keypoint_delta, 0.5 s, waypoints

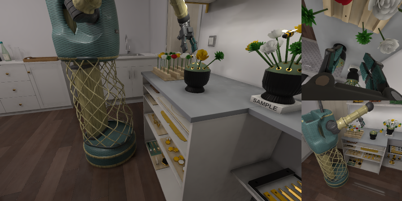R 267 51 992, 16 86 -48, 95 -1 30, 62. Base. Camera 1146, 0 40 92, 100 1 0

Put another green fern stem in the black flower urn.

R507509543499486483500488479 B500500500
